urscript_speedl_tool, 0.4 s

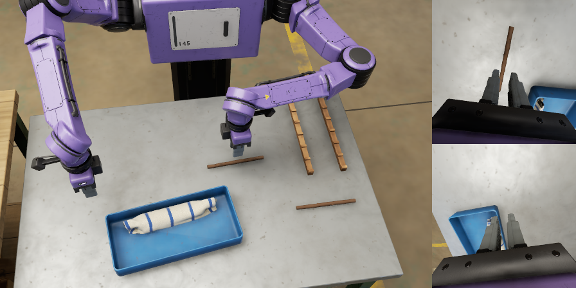R -306 1049 557, 0 100 0, -28 0 96, 17. L 66 1127 727, 0 100 0, 21 0 -98, 20. Base. Camera 1209, 1 84 55, 100 -1 0

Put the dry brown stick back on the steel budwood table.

speedl(in_tool([0.001, 0.000, 0.001, 0.00, 0.00, 0.00]), a=5) # right
rq_move(0) # right
speedl(in_tool([0.081, 0.009, -0.109, 0.00, 0.00, 0.00]), a=5) # left
rq_move(18) # left
set_base([0.000, 0.000, 0.000])
